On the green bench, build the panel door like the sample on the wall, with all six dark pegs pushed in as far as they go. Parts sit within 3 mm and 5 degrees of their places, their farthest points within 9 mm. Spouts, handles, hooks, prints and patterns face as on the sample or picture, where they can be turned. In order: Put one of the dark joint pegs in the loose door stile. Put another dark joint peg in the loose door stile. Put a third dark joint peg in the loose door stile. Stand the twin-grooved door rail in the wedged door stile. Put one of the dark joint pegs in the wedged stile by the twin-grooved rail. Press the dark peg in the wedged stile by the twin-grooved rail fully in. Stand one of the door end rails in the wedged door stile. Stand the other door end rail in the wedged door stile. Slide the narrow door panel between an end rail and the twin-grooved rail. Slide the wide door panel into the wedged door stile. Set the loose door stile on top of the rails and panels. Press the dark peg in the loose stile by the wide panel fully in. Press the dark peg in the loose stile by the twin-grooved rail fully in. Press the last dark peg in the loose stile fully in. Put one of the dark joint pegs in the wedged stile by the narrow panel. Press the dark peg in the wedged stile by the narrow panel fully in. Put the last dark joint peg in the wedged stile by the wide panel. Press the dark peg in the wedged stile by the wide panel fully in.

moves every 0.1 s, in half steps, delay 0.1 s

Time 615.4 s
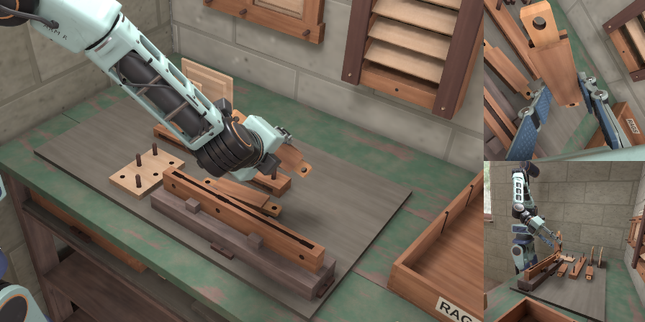C539 R518664459534557574566429524044e434560404

R476500496515524522500
R473500495516524523500
R475500494516524523500
R475500494517524522500
R473500495517524522500
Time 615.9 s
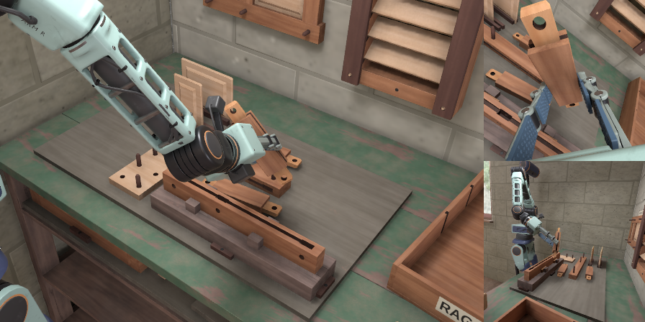C539 R511664457540554574582443496044e430557402

R473502495516524523500
R472502494516524523500
R472504494516524523500
R471504492517524525500
R469504494519524524500
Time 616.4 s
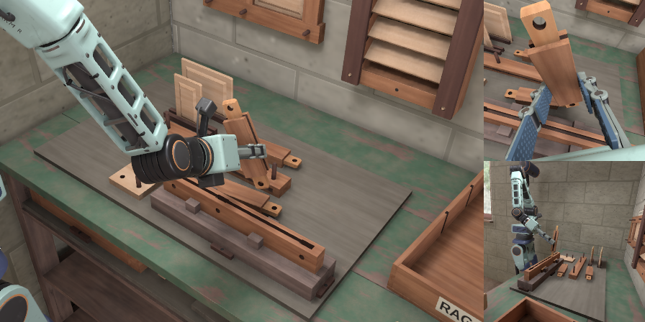C539 R504665456546552572588465468044e427554400

R469506494517524522500
R467506493517524522500
R467506493517522522500
R469506494516520520500
R474508493515518519500e490498485
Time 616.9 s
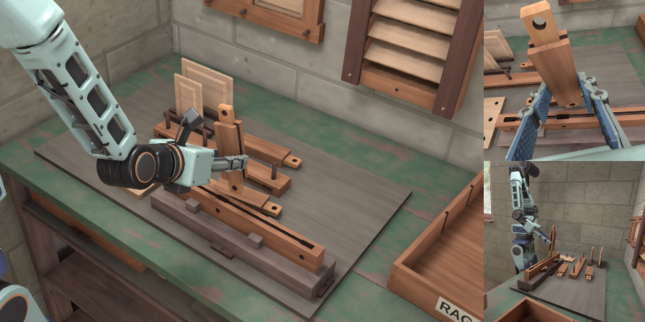C539 R495667454551550569583491445044e424552398

R481506495511514514500
R486502496506508508500
R493500498502504503500
R497500500
hold
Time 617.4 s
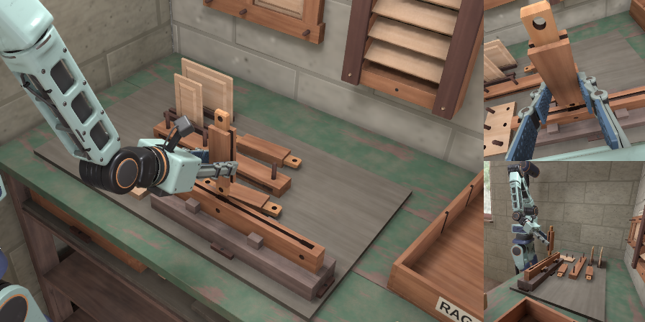C539 R492668453553550568579500439044e422552397

hold
R500502500
R500506500
R498510501
R498512501
R498516501
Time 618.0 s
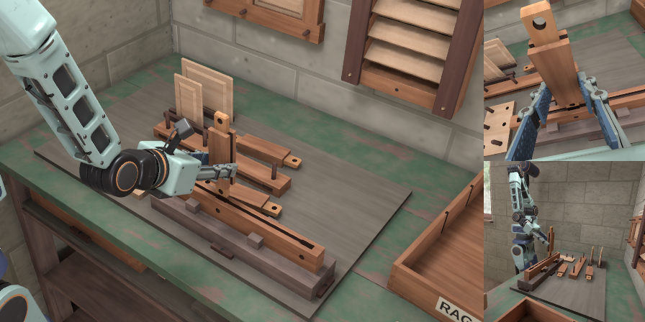C539 R491670453553550568579500439044e424553396

R500518500
R500522500
R500524500498500501500
R500530500
R500540500497500505500
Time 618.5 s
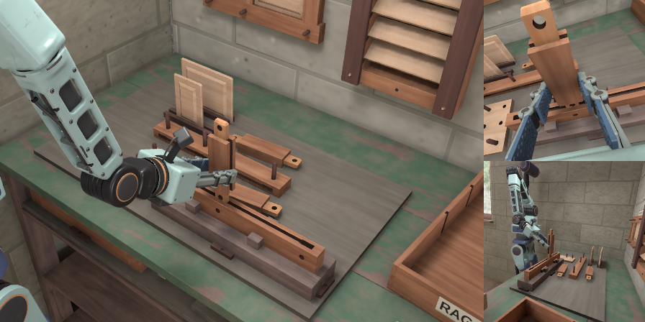C539 R491674453553549569579499439044e428557395

R500540500
R497538500
R497532500
R498526501
hold
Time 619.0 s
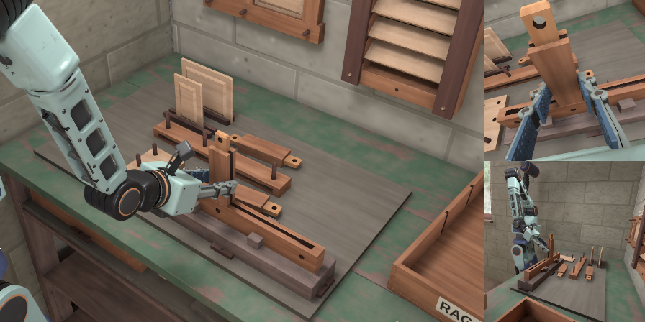C539 R492680453553550568579500439044e431562393

hold
R499514498
hold
R499506498498500501500
R500498500500500500513
R500496500
R498496501
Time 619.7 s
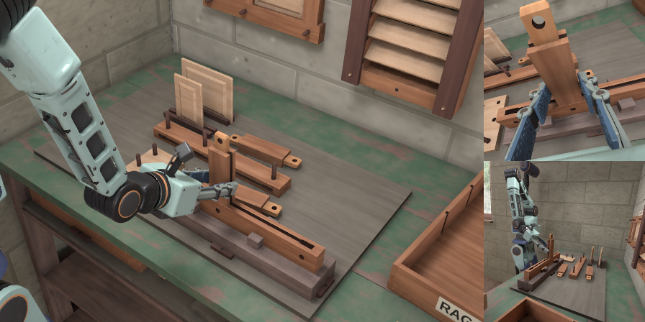C539 R492680453553549569579500439052e431562393

hold
hold
R495496494
R489490486e486492488
R482482474
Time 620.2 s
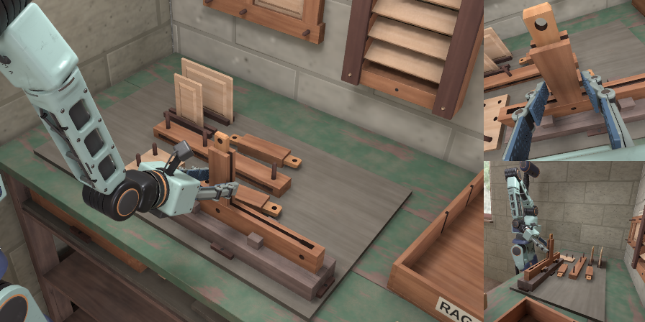C539 R491679452553550569579500439057e431561393

R476480466500502503500
R474486467492504506500
R476496470486508511500
R481508479481510515500
R483516488476510519500
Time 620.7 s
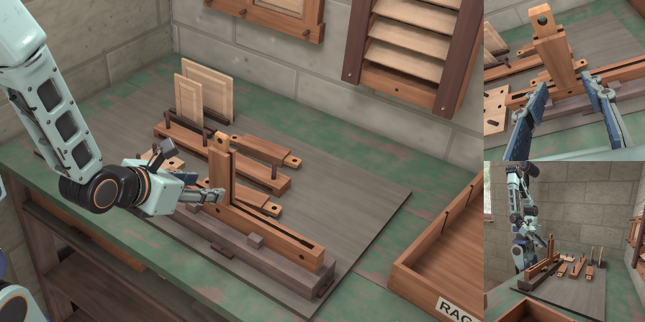C539 R484676444553558562576500435057e423553394

R478518495470512521500
R473514501469512519468
R466512509469508519500
R460512517469506522500
R454510526469504522500
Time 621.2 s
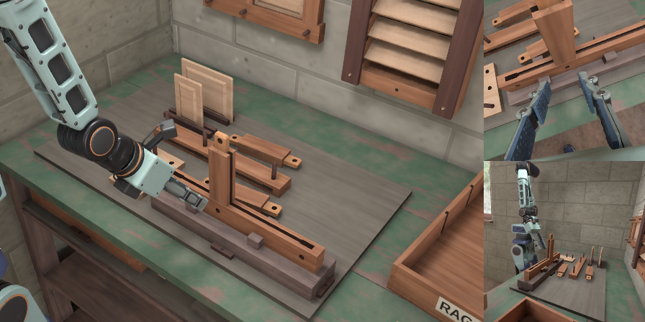C539 R476680445543583536570494429036e415541413

R446508535469502522500
R442510549470500524500
R439514561473498524500
R439518574476494524500
R441522580479492525500
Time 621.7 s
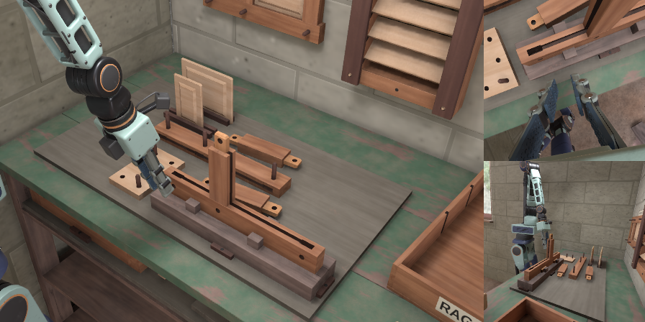C539 R460684459524596512572491431025e411538429

R447528585484492525500
R452532588487492523500
R460532582490492520500
R469528573494494518500
R481522553497496512500e532530531
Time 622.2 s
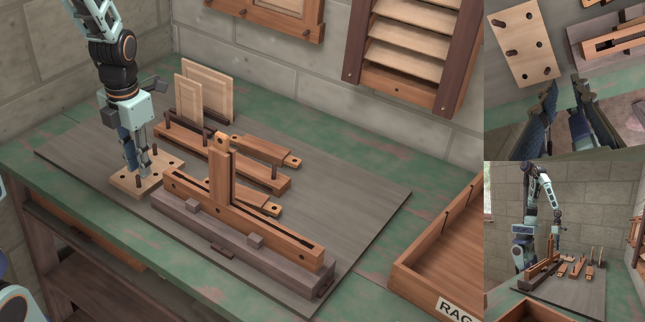C539 R448691482503600501578498437025e424547440

R489516534498496507500
R495508517500498503500
hold
hold
hold
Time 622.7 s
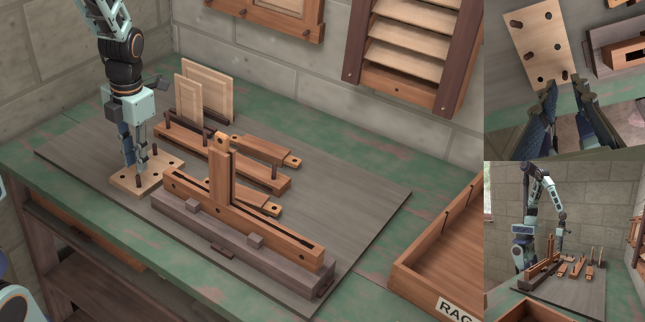C539 R446693487500600500579500438025e427550444

R502512499
R502526499
R502538499502500499500
R500546497
R499538498
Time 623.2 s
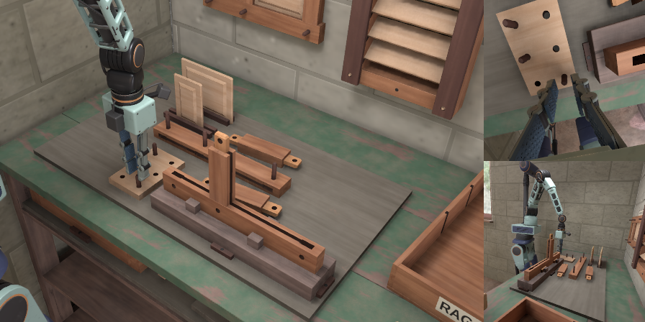C539 R447700486500600500579500438025e429553446

R500522500
R500510500499498498500
R500502500
hold
R502498499500500500475
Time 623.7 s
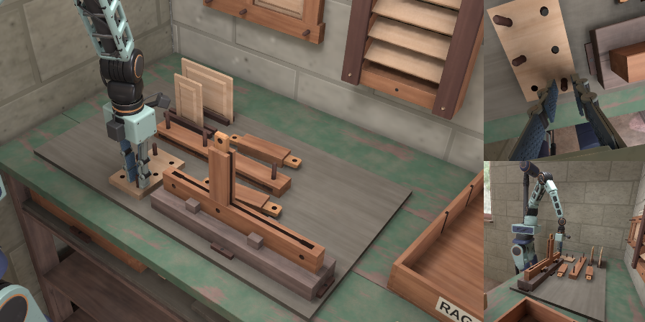C539 R447704486501600500579499439025e431556450

hold
R500500500
hold
hold
hold
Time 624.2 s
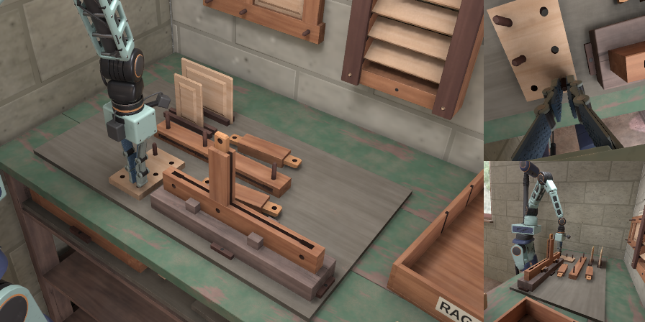C539 R447704486501600500579499439010e431556450

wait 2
R500494500
R500484500
R500468497502500499500
R502456496504500499500
R504452486511498494500
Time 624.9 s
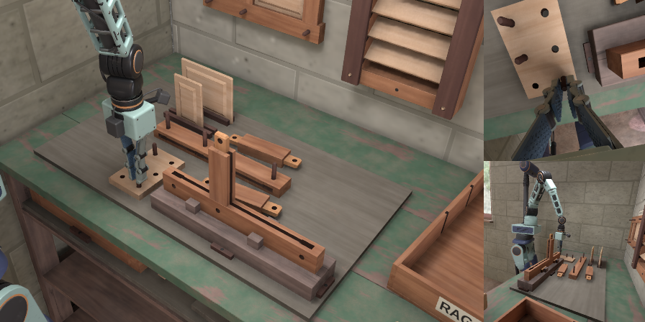C539 R447701486501600501579499439009e429554447

R507456477517496492500
R512466467524494489500
R518478458530494484500
R518484452534494481500
R517484451532492480500
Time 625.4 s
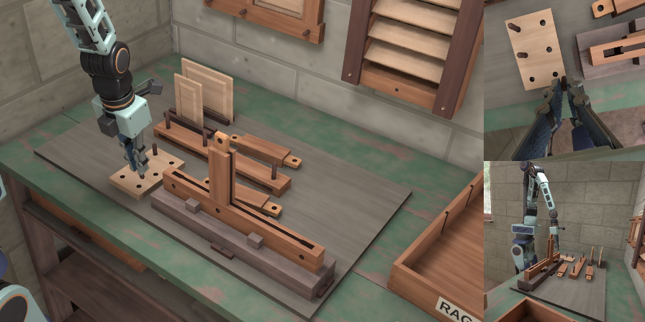C539 R449690479511598519582502442009e421544433

R516484449532492480500
R517486451532494480500e502506435
R519488450531496478500e513516429
R519488450531496478500
R520490451531496475500
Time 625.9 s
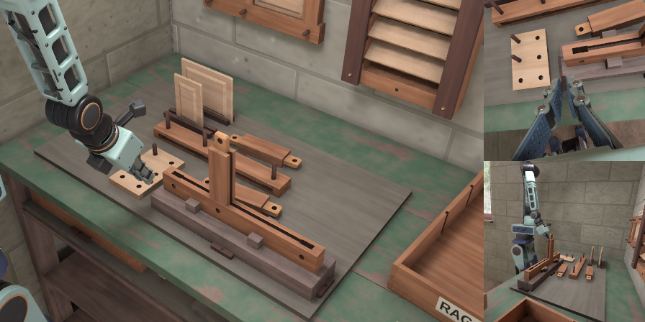C539 R455686463529581551586502449009e420545412

R523494451531498475500
R526498452531498475500
R527500453533500477500
R529504456533502477500e522582401
R533510458530502476500e517592405
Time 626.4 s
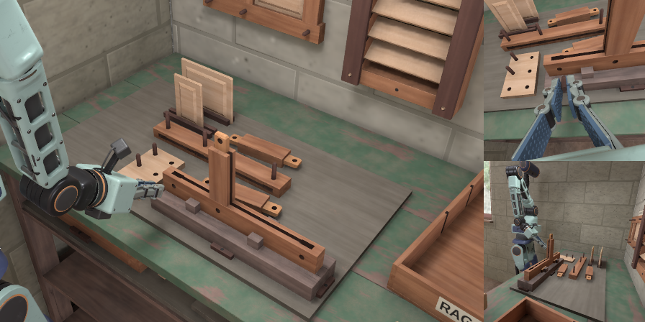C539 R461685450543554572587497450009e427562386

R534518463531504478500
R538524467532506480500
R544532475531508481500
R549540484532510482500
R548548493530512484500
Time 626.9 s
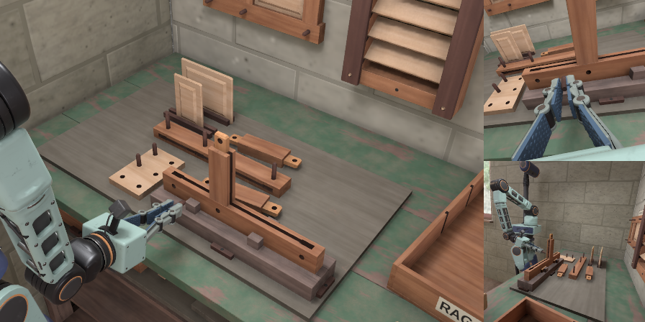C539 R472691441554521581584496445009e432595367

R544548498526512487500
R537538502519508492500
R525526503512506496500
R512514503504504499500
hold
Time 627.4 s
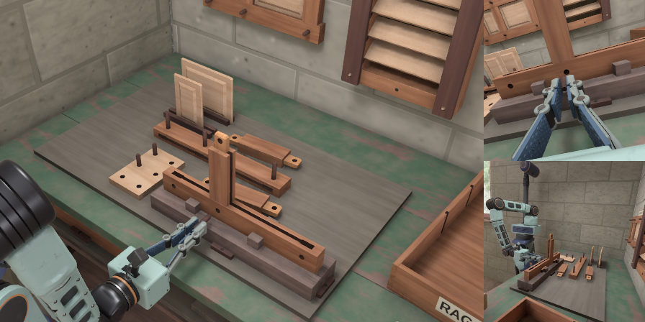C539 R482701441561500579579500439009e433617364

hold
hold
R501498502
R504494502
R507492505
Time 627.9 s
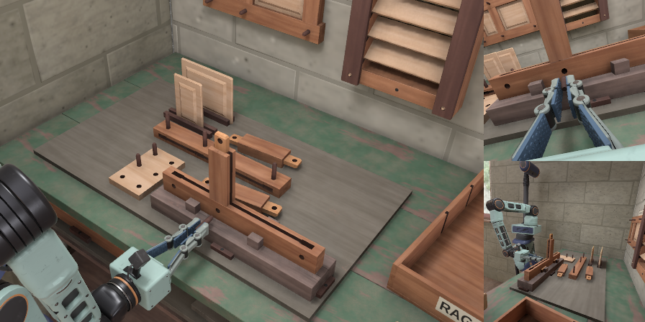C539 R482701441561500579579500439009e433616365

R509492508500502500500
R509494511
R509496511
R509498511
R507500509
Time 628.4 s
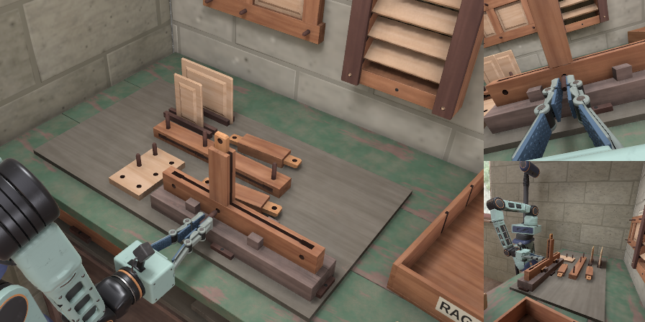C539 R484699444562500578578500438009e434615366

R506500508
R505500506
hold
R504500505
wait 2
R500498503
R498496501500500500513
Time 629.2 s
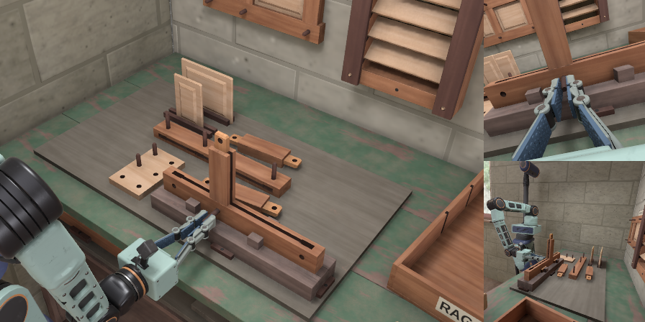C539 R485699445562500578578500438009e435615366

hold
hold
hold
R499502498
R494500492
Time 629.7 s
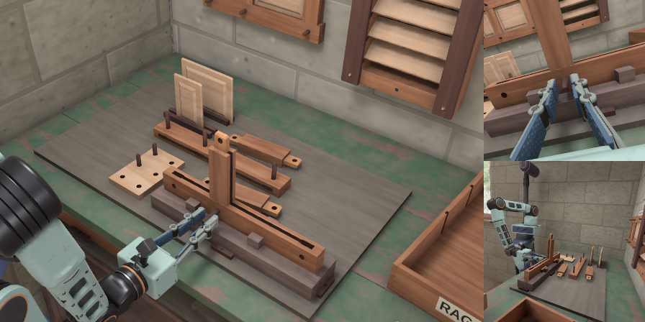C539 R485699445562500578578500438023e435615366

R486500483
R482498474498498501500
R480494468496494501500
R486488473490488497500
R495482481486482496500
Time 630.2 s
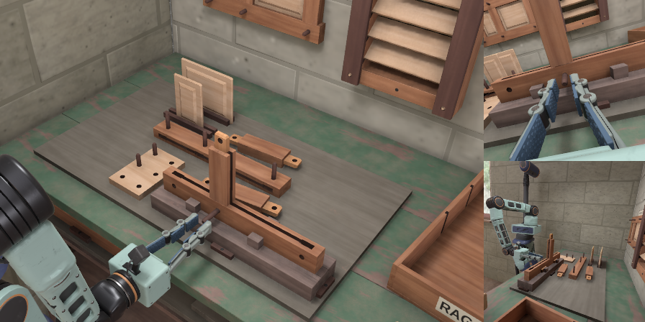C539 R481698439560502580580499440023e433610364

R509478493482474496500
R518476501479470496500
R524476504479470496500
R525478506479470496540
R526480507479468496540
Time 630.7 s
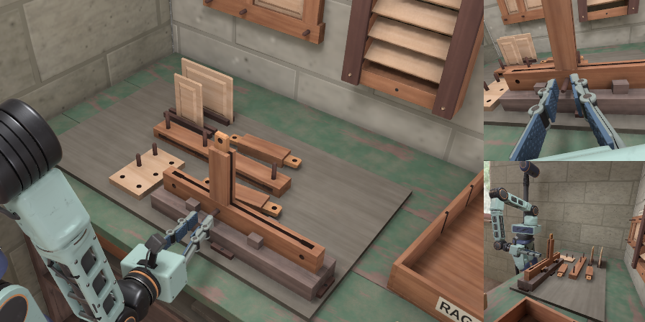C539 R484692438538516591592486464023e438594375

R526480507479468496540
R527480509479468496540
R527482509479468496540
R529486508479470496529
R526488507479470496500
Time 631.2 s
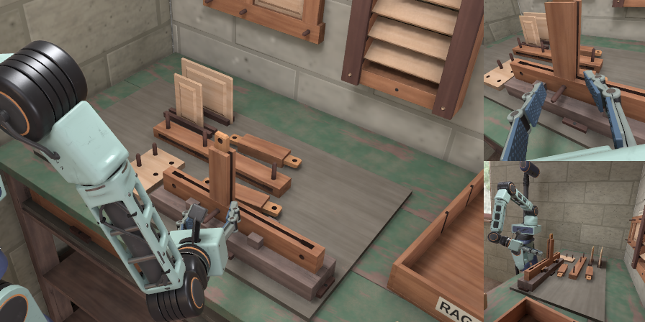C539 R492687440510534593598479497080e444586389

R525488509480468498500
R525490509480468498500
R522494508480468498500
R519494508480468498500
R517496509480468498500
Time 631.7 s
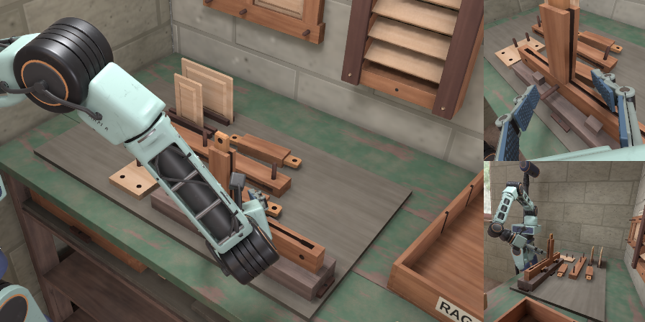C539 R498684442486550585594479527088e449587400

R513500507482468499500
R509502508480468500500
R508504507480470500500
R503504508480470500500
R499506506480468500500
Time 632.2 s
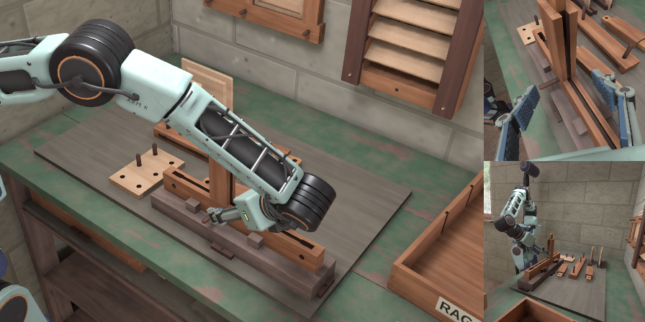C539 R502684444463565566580487558088e454593412

R497508505482470499500
R494508505483476501500
R494506502487482500500
R496504501493488501500
hold
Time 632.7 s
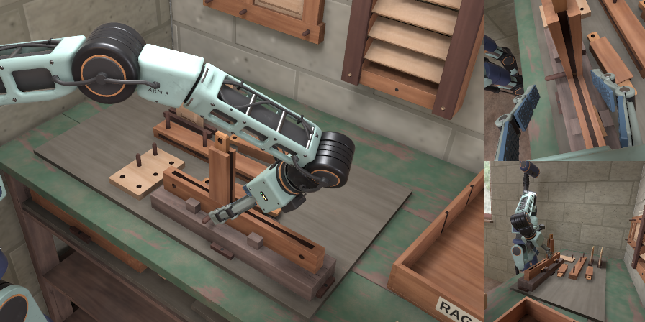C539 R500686445448574542563499578088e457600424

hold
R500500500500500500500
hold
R498502501
R494508505
R489514509
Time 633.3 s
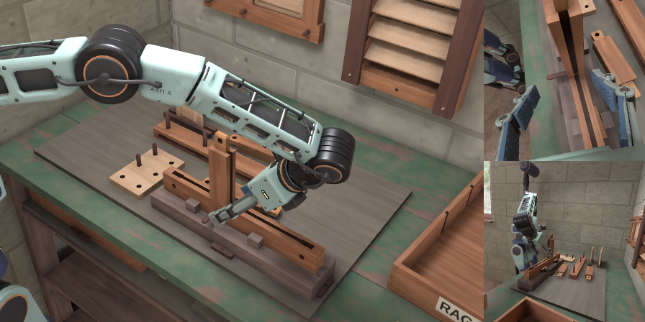C539 R500686445447574541562500579088e457600424

R483526514
R474538518
R470540521499500498500
R475536520499500498491
R484526515
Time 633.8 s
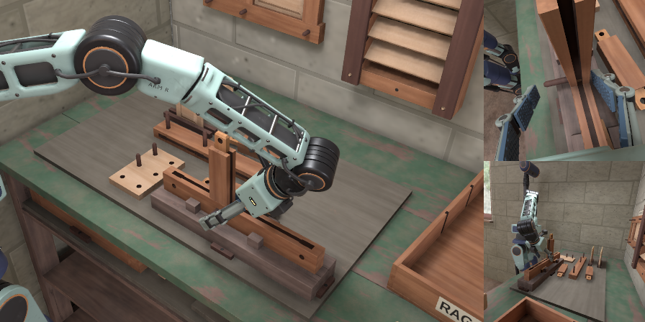C539 R494695450448575541562500579088e456597427

R490516510502498499460
R499506508503498498460
R506500508503498498460
R511498507502498499460
R510498510502500499460
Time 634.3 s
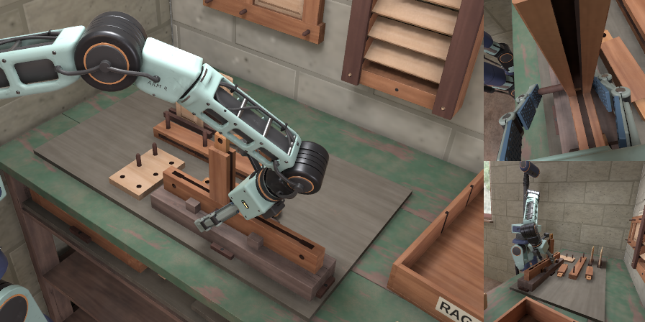C539 R493698452448575541560498580073e456598428

R509498511502500499460
R504500505502500499460
R498500501500500500460
R498500501500500500460
R500500500500498500460
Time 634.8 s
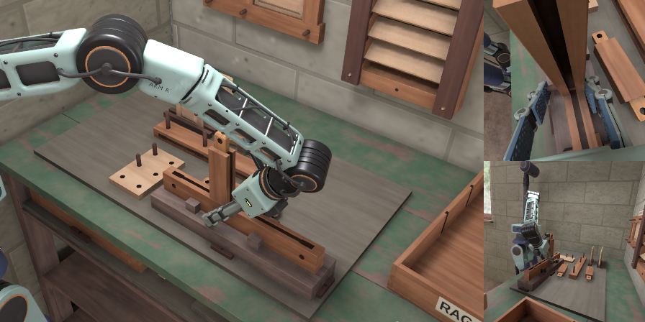C539 R494698453449575542561497579052e456598428

hold
hold
R498500501500498500515
hold
hold
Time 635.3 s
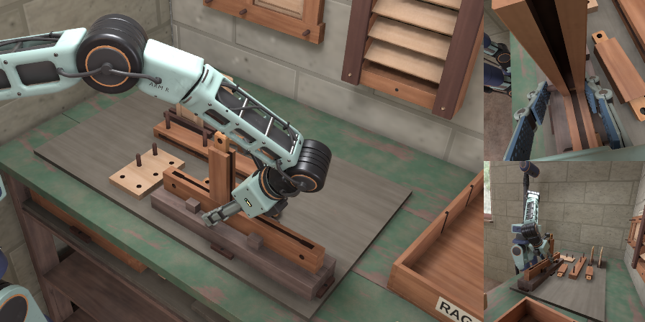C539 R494698454448575542561497579061e456598428

hold
R500500497
R505492493
R513484490
R522470483
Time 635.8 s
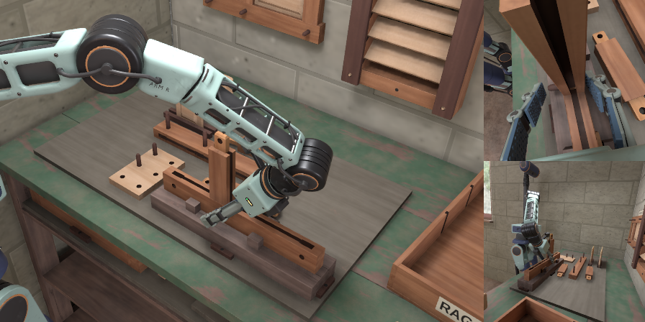C539 R495696452448575542560497580067e456598428

R531458478
R539448482500498497500
R543446494499498493500
R549452517497496487500
R552462540495492481500
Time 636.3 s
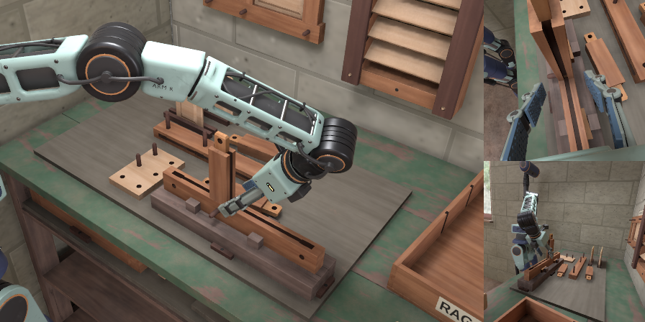C539 R505684449451577541559495580067e457600426

R548486561489490476500
R540508573486490473486
R518534575484492477500
R497550571482494481500
R480554562483496485500
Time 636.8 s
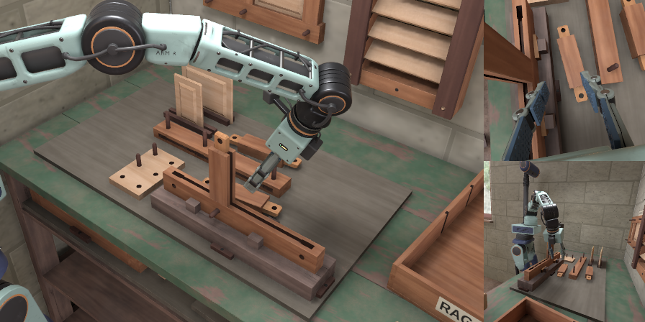C539 R514687469467591525550495586053e454595442

R468548550485500491500
R470534534491500495500
R478520520496500498500
R489508509497500500500
R497502502
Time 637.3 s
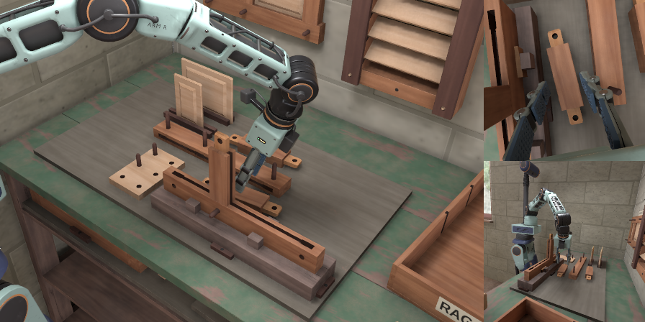C539 R507695477471594518550499587053e451590451

hold
hold
R500508500
R500520500
R500534500
R500544500502502499500
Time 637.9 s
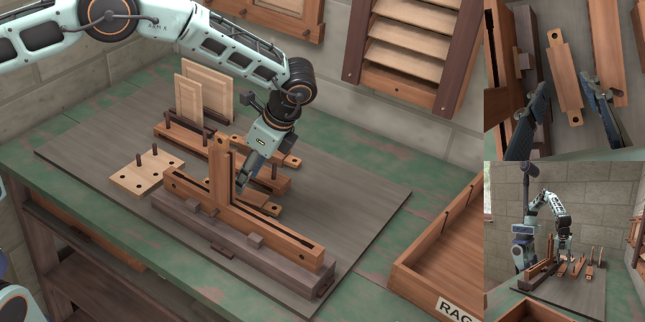C539 R507697477471594517550500587053e451591452

R500546500
R500540500
R502528499
R502516499
hold
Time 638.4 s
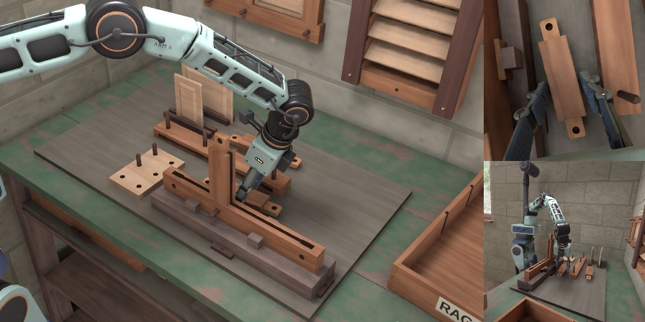C539 R507708477471594518550499586053e453598452

hold
R498500501500500500460
R500500500500500500460
R500500500500500500460
R499500498500500500460
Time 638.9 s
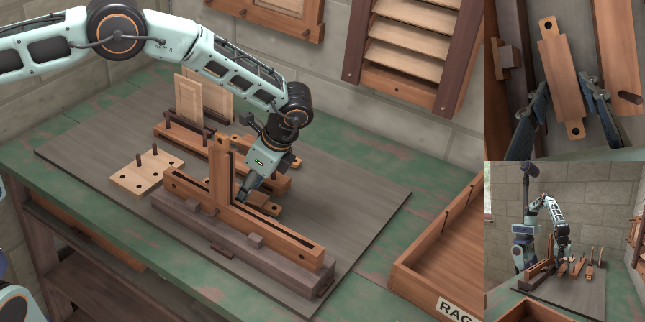C539 R507708477471594518550499586044e453598452

R499500498500500500490
R500500500500500500490
R500500500500500500490
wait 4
R500494500
R500486500
R500468503
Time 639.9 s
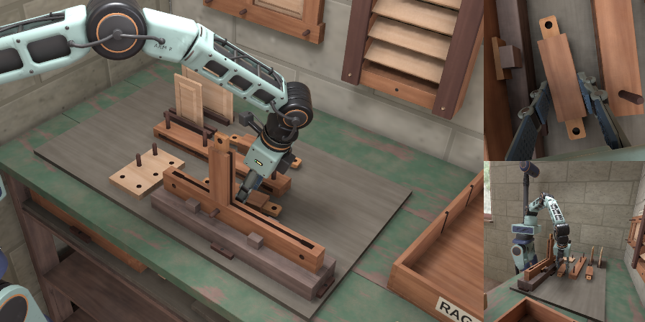C539 R507708477471594518550499586044e453597452

R497448510503502500500
R492430522507504499500
R485420532513506500500
R477414541518510501500
R470414549523514500500
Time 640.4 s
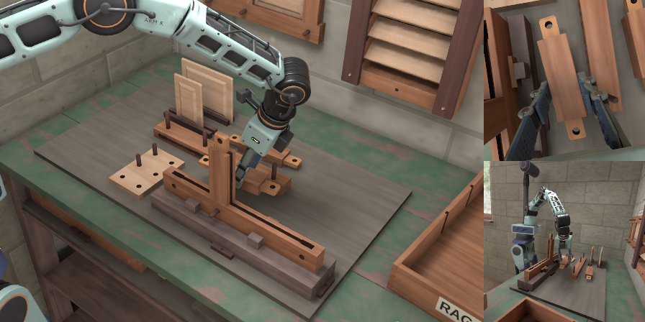C539 R505691483473593526554492584044e448581450

R466418547526518500500
R461422544527520502500
R460426537530520502500
R459434529530520502500
R459444522531522504500
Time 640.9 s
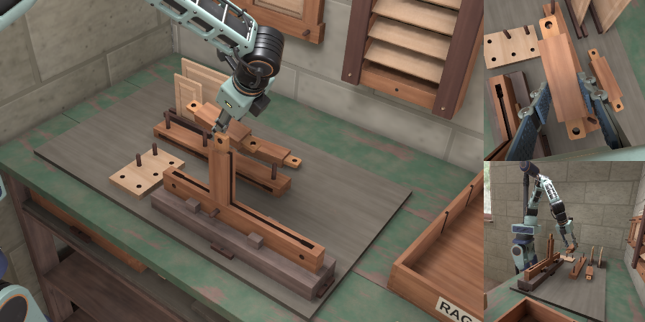C539 R494669495481583552567472568044e437560441

R460452517529522505500
R462460510529522505500
R462468504531522506500
R465476497531522506500
R465480494531522506500
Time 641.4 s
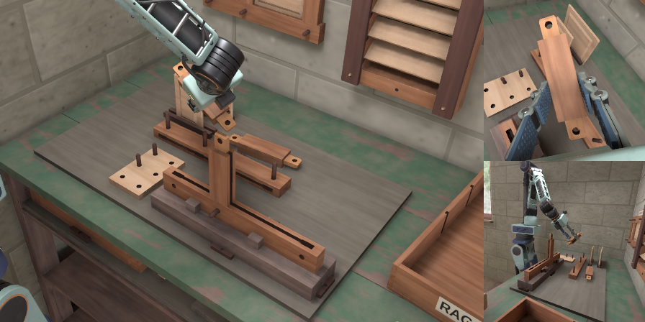C539 R483658498492564577581460542044e429551428

R468484492529522505500
R471488489528520506500
R473494485529520508500
R475498484531520506500
R475502481531522506500
